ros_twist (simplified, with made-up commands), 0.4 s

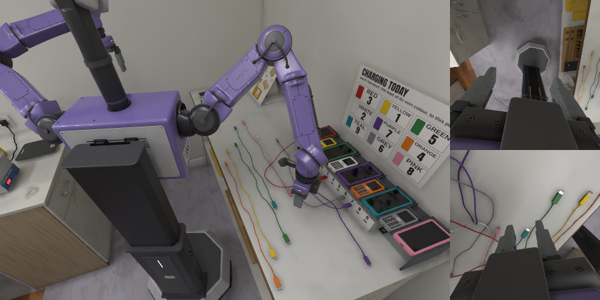R -52 -555 144, 0 0 -100, -83 56 -1, 36. L 387 173 488, 0 0 -100, 0 -100 0, 94. Base. Camera -519 -354 828, 73 7 -67, 2 -100 -9

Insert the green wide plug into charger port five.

right_twist: {linear: {x: -0.123, y: 0.083, z: -0.072}, angular: {x: 0.01, y: -0.01, z: -0.74}}
right_gripper: {position: 0.036}
left_twist: {linear: {x: 0.000, y: 0.000, z: 0.000}, angular: {x: 0.00, y: 0.00, z: 0.00}}
left_gripper: {position: 0.094}
cmd_vel: {linear: {x: 0.000, y: 0.000}, angular: {z: 0.000}}
